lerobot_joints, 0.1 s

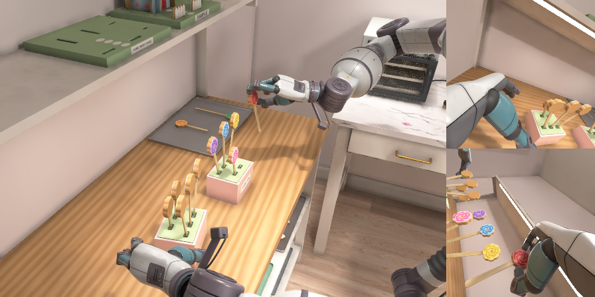R joints 47 73 -56 135 -49 -53 70, 643 -273 255, 90 -23 -37, 43 55 72, 25, tips 24 26 135, 24 91 137, 8 52 79. L joints 51 52 -27 89 100 -47 18, 777 296 163, -2 -82 -57, -100 2 0, 119, tips 21 14 152, 30 -130 154, 6 -130 154. Torso joints 489. Base. Camera 622 886 786, 7 -85 -53, -99 -11 3
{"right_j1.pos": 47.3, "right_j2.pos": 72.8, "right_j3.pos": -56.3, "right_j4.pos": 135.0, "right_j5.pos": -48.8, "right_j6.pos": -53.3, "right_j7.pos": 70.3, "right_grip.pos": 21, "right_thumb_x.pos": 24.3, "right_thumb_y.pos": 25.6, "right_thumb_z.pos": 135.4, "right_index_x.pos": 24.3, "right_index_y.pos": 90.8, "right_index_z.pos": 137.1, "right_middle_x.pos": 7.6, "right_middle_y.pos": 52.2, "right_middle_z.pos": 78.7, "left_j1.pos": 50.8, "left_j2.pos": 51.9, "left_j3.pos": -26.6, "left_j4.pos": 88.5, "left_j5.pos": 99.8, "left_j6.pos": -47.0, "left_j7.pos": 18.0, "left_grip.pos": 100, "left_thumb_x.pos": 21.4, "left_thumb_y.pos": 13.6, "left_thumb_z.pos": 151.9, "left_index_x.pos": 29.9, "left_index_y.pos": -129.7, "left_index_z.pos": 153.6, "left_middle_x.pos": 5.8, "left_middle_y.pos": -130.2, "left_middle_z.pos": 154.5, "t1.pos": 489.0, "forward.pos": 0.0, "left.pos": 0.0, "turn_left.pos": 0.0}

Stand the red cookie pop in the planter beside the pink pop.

{"right_j1.pos": 44.4, "right_j2.pos": 64.0, "right_j3.pos": -58.3, "right_j4.pos": 130.0, "right_j5.pos": -67.4, "right_j6.pos": -56.0, "right_j7.pos": 75.8, "right_grip.pos": 9, "right_thumb_x.pos": 23.7, "right_thumb_y.pos": 29.1, "right_thumb_z.pos": 134.8, "right_index_x.pos": 24.6, "right_index_y.pos": 88.0, "right_index_z.pos": 137.0, "right_middle_x.pos": 7.6, "right_middle_y.pos": 52.2, "right_middle_z.pos": 78.8, "left_j1.pos": 50.9, "left_j2.pos": 52.0, "left_j3.pos": -26.6, "left_j4.pos": 88.7, "left_j5.pos": 99.8, "left_j6.pos": -47.0, "left_j7.pos": 18.2, "left_grip.pos": 100, "left_thumb_x.pos": 21.3, "left_thumb_y.pos": 13.5, "left_thumb_z.pos": 151.9, "left_index_x.pos": 30.0, "left_index_y.pos": -129.5, "left_index_z.pos": 153.6, "left_middle_x.pos": 5.8, "left_middle_y.pos": -130.0, "left_middle_z.pos": 154.5, "t1.pos": 488.2, "forward.pos": 0.0, "left.pos": 0.0, "turn_left.pos": 0.0}
